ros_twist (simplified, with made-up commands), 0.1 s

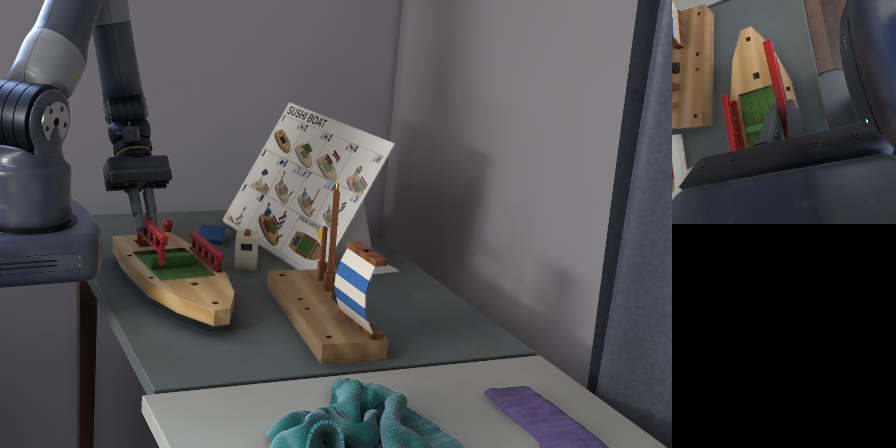R 274 43 131, 2 -62 -78, -100 -3 0, 11. Base. Camera -252 -1737 689, 43 86 -28, 90 -43 8

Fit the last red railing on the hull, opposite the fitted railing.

twist: {linear: {x: -0.026, y: 0.094, z: -0.053}, angular: {x: 0.00, y: 0.00, z: 0.00}}
gripper: {position: 0.000}
cmd_vel: {linear: {x: 0.000, y: 0.000}, angular: {z: 0.00}}
